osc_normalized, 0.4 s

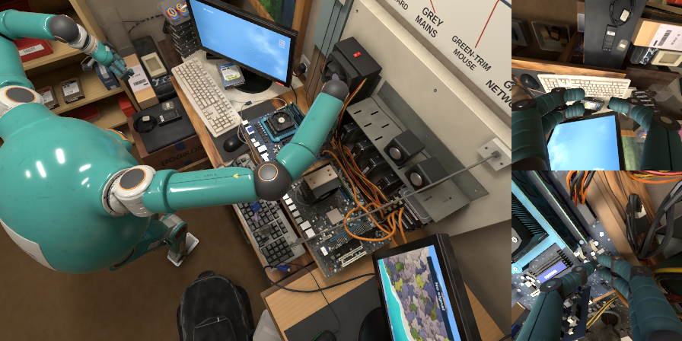R 540 -513 977, -2 1 -100, 48 -88 -2, 4, tips 0 -11 146, 12 10 147, -12 10 147. L 407 201 1010, 40 -19 -90, 42 91 0, 30, tips 0 24 130, 12 -23 131, -12 -23 131. Base. Camera 21 -593 1776, 36 21 -91, 54 -84 2

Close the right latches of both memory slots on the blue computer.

[0.038, 0.063, -0.018, -0.003, -0.001, -0.023, 0.94, 0.000, 0.000, 0.000, 0.000, 0.000, 0.000, 0.000, 0.000, 0.000, 0.000, 0.000, 0.000, 0.000, 0.000, 0.000, 0.52, 0.000, 0.000, 0.000, 0.000, 0.000, 0.000, 0.000, 0.000, 0.000, 0.000, 0.000, 0.000]
